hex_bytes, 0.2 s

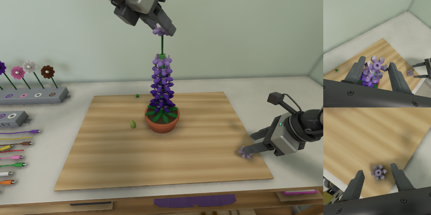R 271 391 276, -35 88 31, 67 0 74, 57. L 0 107 409, 54 67 51, 69 0 -73, 49. Base. Head -11 42. Camera 460, 0 67 74, 100 0 0

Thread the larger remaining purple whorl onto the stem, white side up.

8008008008008008007C578980186980080080090C800800800800800
